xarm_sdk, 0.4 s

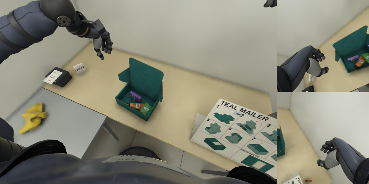R 470 -281 600, 5 1 -100, 98 21 5, 34, tips 15 22 125, 21 71 125, 4 71 125, -13 71 121, -28 73 109. L 504 202 385, -4 2 -100, -95 32 5, 29, tips 16 -25 125, 21 -69 125, 4 -69 125, -12 -70 121, -27 -72 109. Base. Head 7 58. Camera 119 9 719, 53 6 -85, 12 -99 0
right.set_servo_cartesian([470.1, -280.5, 599.6, 177.1, 0.3, 102.4])
right.set_gripper_position(299)
right.move_thumb(14.6, 22.1, 124.7)
right.move_index(21.1, 70.6, 125.3)
right.move_middle(3.8, 71.2, 125.1)
right.move_ring(-12.9, 71.3, 121.2)
right.move_little(-28.0, 73.0, 109.0)
left.set_servo_cartesian([503.8, 201.9, 384.6, 177.2, 0.2, -108.6])
left.set_gripper_position(258)
left.move_thumb(15.5, -24.7, 124.7)
left.move_index(21.1, -68.7, 125.4)
left.move_middle(3.8, -69.1, 125.4)
left.move_ring(-12.5, -69.9, 121.1)
left.move_little(-27.4, -71.8, 108.8)
base.move(0.0, 0.0, 0.0)
head.move(7.1, 58.0)

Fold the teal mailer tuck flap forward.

right.set_servo_cartesian([469.6, -280.8, 599.7, 177.1, 0.2, 102.4])
right.move_thumb(14.7, 21.9, 124.8)
right.move_index(21.1, 70.9, 125.2)
right.move_little(-28.7, 72.6, 108.9)
left.set_servo_cartesian([540.6, 101.0, 363.7, 173.3, 0.0, -113.7])
left.set_gripper_position(257)
left.move_thumb(15.4, -24.8, 124.7)
left.move_index(21.1, -69.3, 125.3)
left.move_middle(3.8, -69.4, 125.4)
left.move_ring(-12.5, -69.8, 121.2)
left.move_little(-27.5, -72.2, 109.2)
